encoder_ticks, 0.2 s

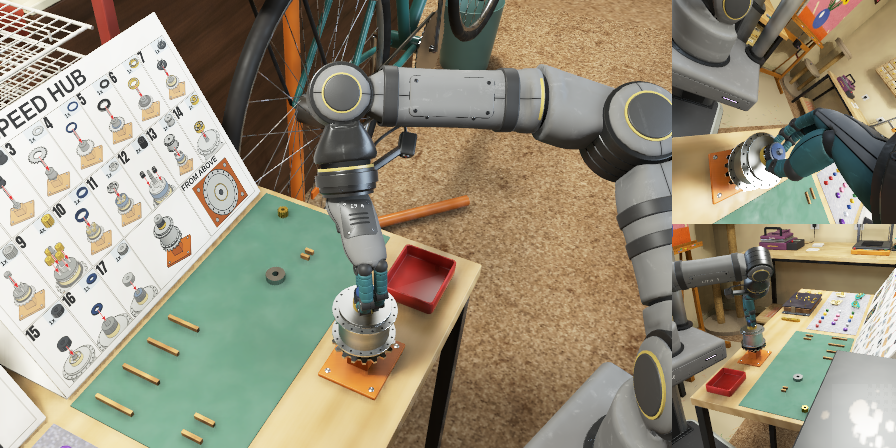R joints -137 -60 -86 90 -22 97 -93, 375 139 124, 0 1 -100, -83 56 1, 21, tips 12 22 105, 20 56 106, 5 54 105. Torso joints 441. Camera 14 538 722, 53 -51 -68, -69 -72 1
485,1367,1075,3071,1793,3151,989,21,12,22,105,20,56,106,5,54,105,441

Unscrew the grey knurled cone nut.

508,1377,1079,3089,1799,3123,1018,23,12,21,105,20,59,106,5,57,105,441
